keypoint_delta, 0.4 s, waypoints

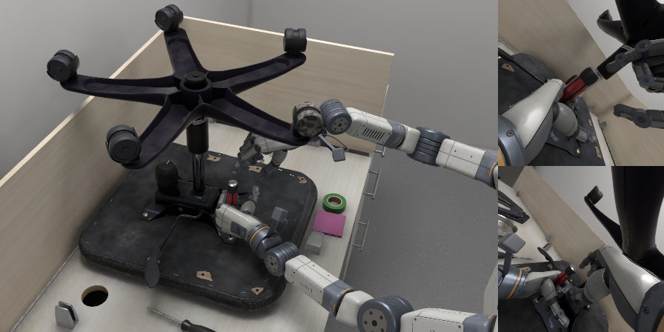R 23 787 941, -52 85 -7, -81 -51 -29, 27, tips 15 17 124, 15 76 126, 7 43 74, -10 40 66, -22 39 60. L -10 874 987, -3 1 100, 100 8 3, 31, tips 15 6 124, 20 -40 65, 3 -40 64, -10 -38 59, -21 -38 54. Camera 1033, 2 63 78, 100 -3 0

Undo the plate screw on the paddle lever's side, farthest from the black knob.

R454498498532508474526511459t500500500m500500500r500500500l500500500 L499501499506500500497499500t500500500i500498497m500498496r500500501l501501501
